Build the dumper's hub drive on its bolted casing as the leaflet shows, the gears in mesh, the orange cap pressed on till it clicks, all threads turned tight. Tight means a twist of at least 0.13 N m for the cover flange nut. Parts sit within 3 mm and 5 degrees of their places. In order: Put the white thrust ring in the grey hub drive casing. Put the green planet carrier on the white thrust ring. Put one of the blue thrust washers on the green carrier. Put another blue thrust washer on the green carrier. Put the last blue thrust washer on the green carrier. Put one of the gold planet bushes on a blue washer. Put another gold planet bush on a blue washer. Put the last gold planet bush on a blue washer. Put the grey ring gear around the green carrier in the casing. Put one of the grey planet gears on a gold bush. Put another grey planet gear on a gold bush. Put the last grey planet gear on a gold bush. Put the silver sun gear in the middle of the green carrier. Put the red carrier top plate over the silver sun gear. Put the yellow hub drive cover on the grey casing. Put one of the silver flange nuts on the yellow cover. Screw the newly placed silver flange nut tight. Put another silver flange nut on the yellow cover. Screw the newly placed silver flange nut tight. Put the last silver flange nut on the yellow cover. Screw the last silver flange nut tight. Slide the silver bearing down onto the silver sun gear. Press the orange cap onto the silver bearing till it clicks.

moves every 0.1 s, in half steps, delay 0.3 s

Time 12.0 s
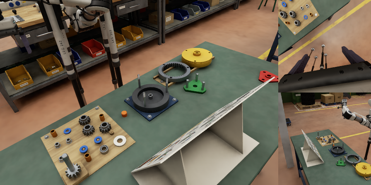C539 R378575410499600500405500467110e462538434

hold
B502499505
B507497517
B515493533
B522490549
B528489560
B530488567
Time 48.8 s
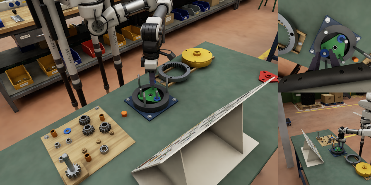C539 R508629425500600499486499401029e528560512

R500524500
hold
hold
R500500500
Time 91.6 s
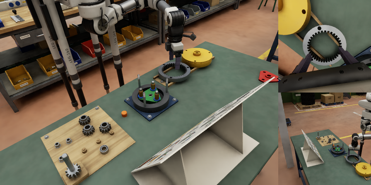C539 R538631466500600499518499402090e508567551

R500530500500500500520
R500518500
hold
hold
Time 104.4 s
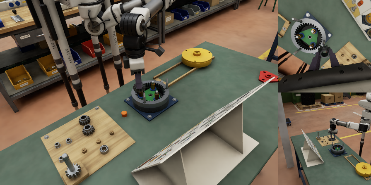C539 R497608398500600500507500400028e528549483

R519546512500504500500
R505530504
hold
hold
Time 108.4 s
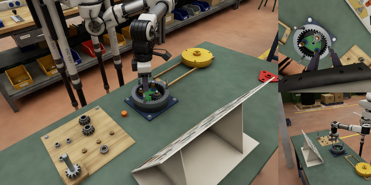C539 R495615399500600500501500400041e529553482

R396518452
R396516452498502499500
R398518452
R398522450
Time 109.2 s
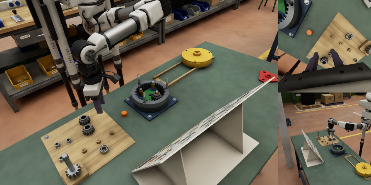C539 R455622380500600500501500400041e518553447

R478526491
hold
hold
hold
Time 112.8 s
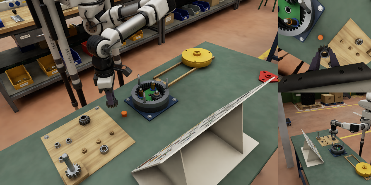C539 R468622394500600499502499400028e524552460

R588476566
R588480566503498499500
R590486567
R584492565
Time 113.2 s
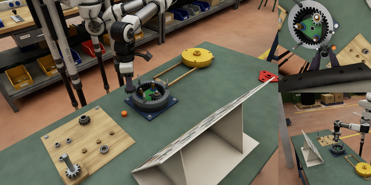C539 R489616410499600499504499400028e529551490

R566508551500498500500
R544520533
R522516516
R507506504
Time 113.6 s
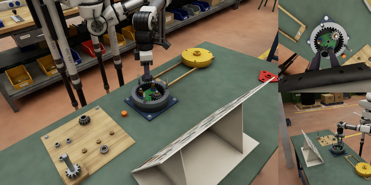C539 R504615422500600500504500400028e527552507

hold
hold
hold
hold
hold
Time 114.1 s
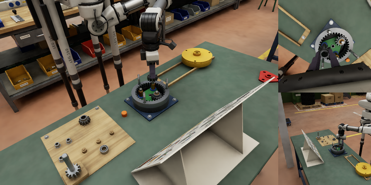C539 R508617425500600500505500400028e527555513

R502508501
R501520503
R501526503501500503500
R500528500
R500532500
R500536500
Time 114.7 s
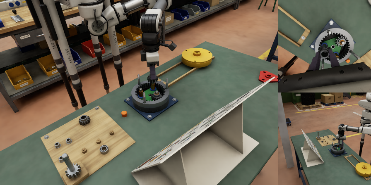C539 R508619425500600500505500400028e527556513

R500536500
R500534500
R500520500
hold
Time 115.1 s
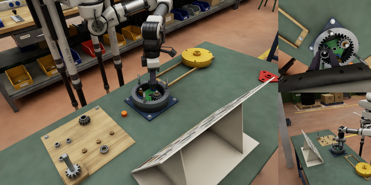C539 R509626425499600500505500400028e528559512

R500502500
hold
R500502500500500500510
R500502500500500500508
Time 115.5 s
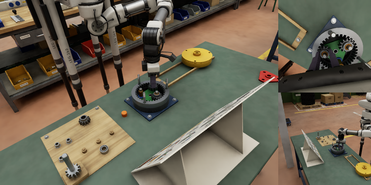C539 R509631425499600500505500400028e528561512

hold
hold
hold
hold
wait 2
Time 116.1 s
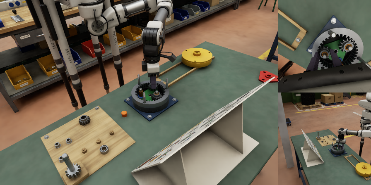C539 R509631425499600500505500400036e528561512

R500478500
R496454499500500500505
R483436493
R466432483
R440446470
R419466459498500499500
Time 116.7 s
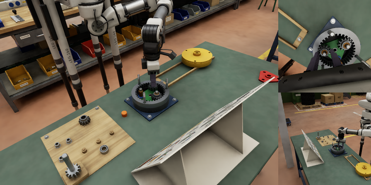C539 R508626425499600500505500400036e528559512

R408486453
R406500453
R404510452
R406514453
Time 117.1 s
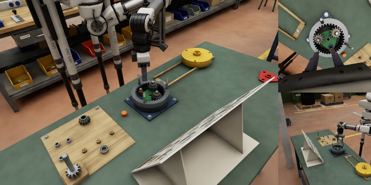C539 R497615419499600500505500400041e528552503

R406514453500500500500
R406514453
R406516453
R406516453
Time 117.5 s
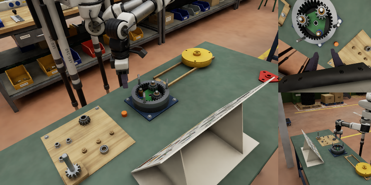C539 R475617408500600500505500400041e527548477

R405518455
R408520453
R409526456
R417532458
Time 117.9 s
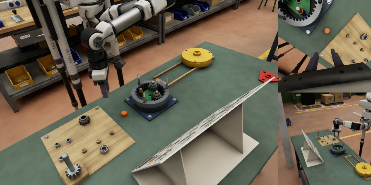C539 R458620399500600500505500400041e522548460

R436536469498500499500
R460536481
R482522492
hold
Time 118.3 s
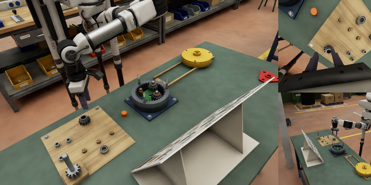C539 R437626389500600500505500400041e510550436

hold
R502500501
hold
hold
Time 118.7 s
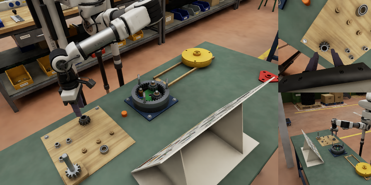C539 R434630387500600500506500400041e508552433

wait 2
R500516500
R500534500501500503500
R500542500
R502542501
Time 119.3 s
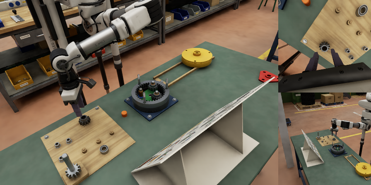C539 R434630387500600500506500400041e508552433

R500534500
R500526500
hold
hold
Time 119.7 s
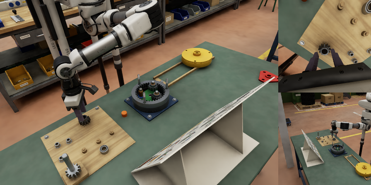C539 R434638387499600500506500400041e509556432

R500500500
R500500500500500500475
hold
hold
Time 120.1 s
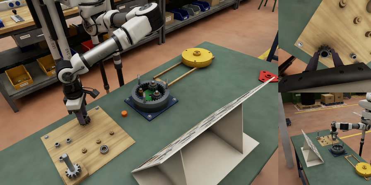C539 R434641387499600500506500400041e508558431

hold
hold
hold
hold
hold
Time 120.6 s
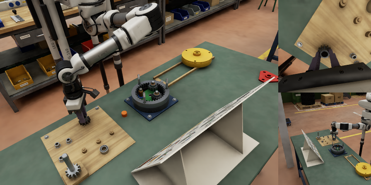C539 R434641387499600500506500400029e508558431

R504478501
R511454506500498500500
R535440515
R561438526500496500500
R580446532
R588454535501498498500
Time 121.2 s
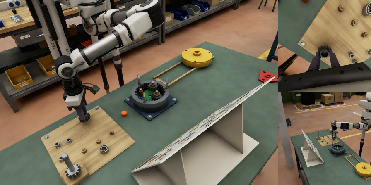C539 R436635388499600500506500400028e509555433

R591462538501498498500
R591466538
R593470538500496500500e542522598
R593470538e538532596
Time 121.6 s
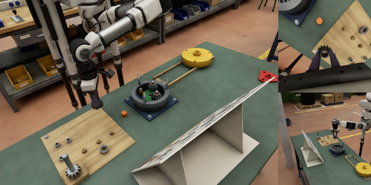C539 R452624395499600500508500400028e518549450

R595472539502496501500e527520597
R594474541501496498500
R592482540
R589488537501498498500
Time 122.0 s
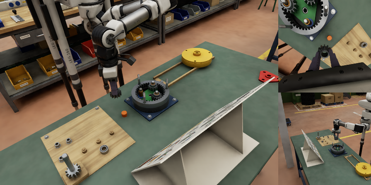C539 R472618403499600500510500401028e527552471

R570504529
R546516519501496498500
R522514509
R506506502
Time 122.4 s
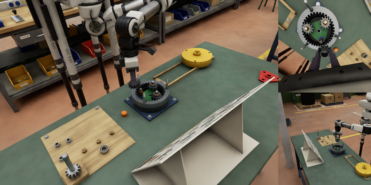C539 R490615411500600500512500401028e529553490

hold
hold
hold
hold
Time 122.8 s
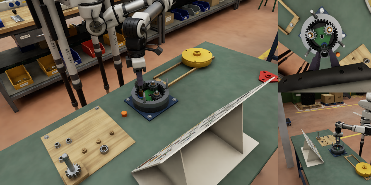C539 R494617413500600500514500401028e529554496

hold
R499508502499502504500
R501516503500504506500
R501520503
R500518500
R497522501
R500528500
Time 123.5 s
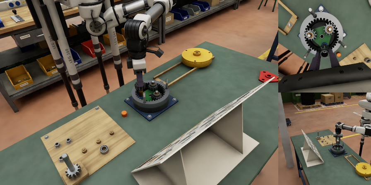C539 R495619413498600500512500401028e530556496

R500532500
R500532500
R500530500
R500526500
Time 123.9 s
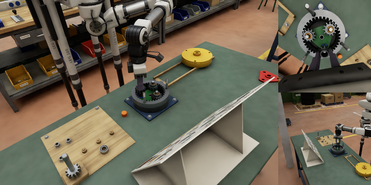C539 R494625413498600500512500401028e530559496

R500516500
hold
hold
R500502500500500500510
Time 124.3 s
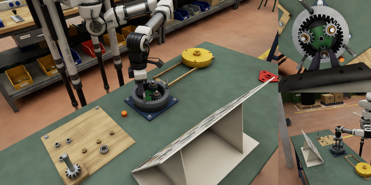C539 R495631413498600500512500401029e531562495

R500502500500500500507
hold
hold
hold
hold
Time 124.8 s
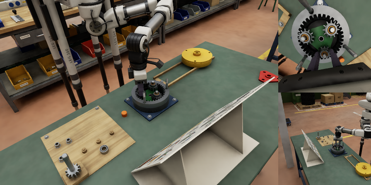C539 R494631413498600500512500401038e531562495

hold
hold
R500476500
R498450499
R494434492
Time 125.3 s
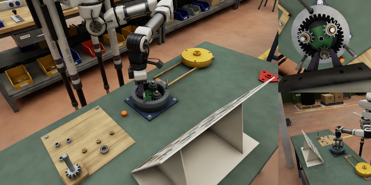C539 R494631413498600500512500401036e531562495

R486434479500500500494
R468442450
R451454423
R441466409501502498500
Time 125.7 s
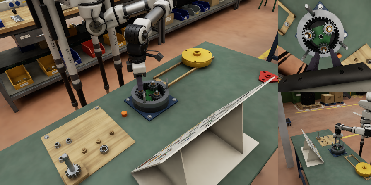C539 R494621412498600499512500401035e530558495

R440474407
R438480406
R438484404
R438486404
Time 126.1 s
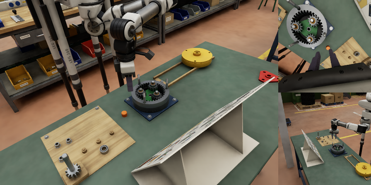C539 R484612396499600500511500401029e528552478

R438486404
R438486404498502499500
R438486404
R438486404
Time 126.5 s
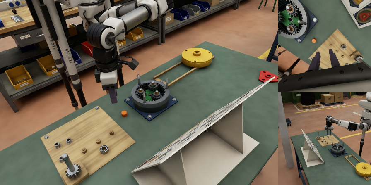C539 R469608374499600500511500401029e518550449

R440486405499500497500
R440488405
R438490404
R440496405
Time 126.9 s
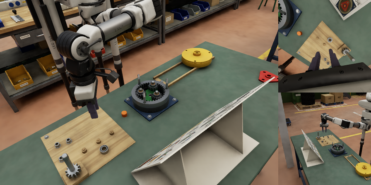C539 R457604354499600500511500401029e504550430

R443502408498502499500
R456516429499502497500
R471526453
R489522475
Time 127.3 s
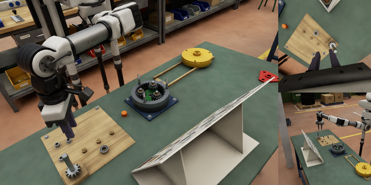C539 R445603336499600500510500401029e489552417

hold
hold
R500500500
hold
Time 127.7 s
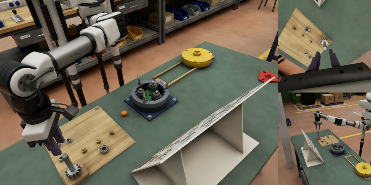C539 R440607327500600500510500400029e476556409

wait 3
R500524500501500503500
R500548500501500504500
R500562500
R500558500
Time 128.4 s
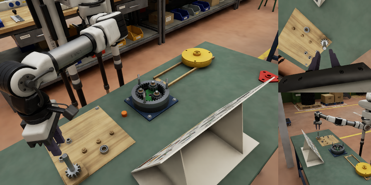C539 R440607327500600500510500400029e476556409

R500550500
R500538500
R500520500
R500506500
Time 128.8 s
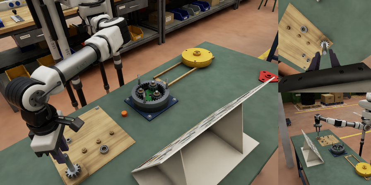C539 R440618327498600500510500400029e478561408

hold
R500500500500502500478
hold
hold
hold
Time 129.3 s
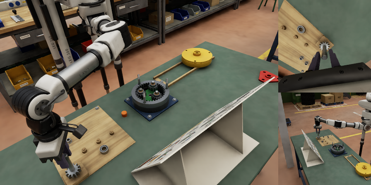C539 R440623327498600500510500400029e479564408

hold
hold
hold
hold
